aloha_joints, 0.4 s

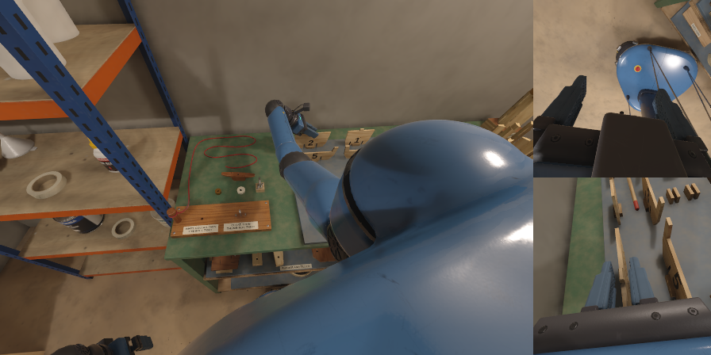R joints 28 48 45 -55 -97 -90, 522 -655 990, -46 -68 -57, -83 55 1, 22. L joints 19 -22 137 0 -115 -19, 270 280 874, 0 0 -100, 0 -100 0, 94. Torso joints 685. Base. Head -38 53. Camera 88 -46 1602, 47 -37 -80, -62 -79 0
[0.330, -0.389, 2.389, 0.001, -1.999, -0.329, 1.00, 0.486, 0.846, 0.785, -0.962, -1.690, -1.570, 0.24, 0.685, 0.000, 0.000, 0.000, -0.663, 0.924]

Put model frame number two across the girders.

[0.330, -0.390, 2.389, 0.001, -1.999, -0.329, 1.00, 0.486, 0.846, 0.786, -0.963, -1.690, -1.570, 0.01, 0.685, 0.000, 0.000, 0.000, -0.663, 0.924]
